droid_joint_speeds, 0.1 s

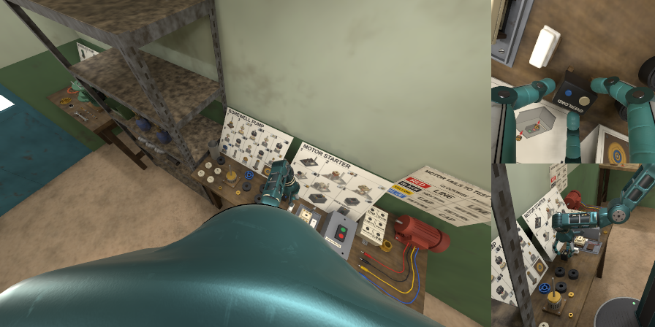R joints 12 20 61 -39 -91 -75, 447 -146 54, 0 0 -100, 40 91 0, 54, tips 0 -35 152, 30 18 152, -30 17 153. Torso joints 813. Base. Camera 97 11 912, 51 9 -85, 17 -99 0

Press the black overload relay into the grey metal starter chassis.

[0.00, 0.00, -0.01, 0.00, 0.01, 0.00, 0.64, 0.000, 0.000, 0.000, 0.000, 0.000, 0.000, 0.000, 0.000, 0.000, 0.000, 0.000, 0.000, 0.00]
